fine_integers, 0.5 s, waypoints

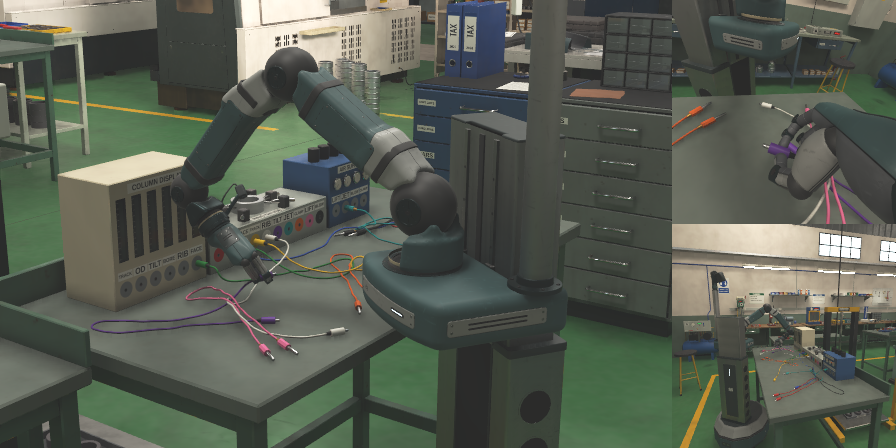R 247 -322 66, -53 -4 -85, 2 100 -5, 2, tips 18 34 106, 21 56 109, 7 45 62. Base. Camera 835 1563 767, -35 -89 -28, -93 37 0
24736,-32241,6604,-478,-25832,627,167,1769,3392,10649,2131,5621,10862,656,4496,6166,0,0,0

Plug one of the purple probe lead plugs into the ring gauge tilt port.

24441,-34672,14190,-7625,-22920,3473,0,2182,5302,9430,2385,3507,9244,656,4496,6266,-7,0,1
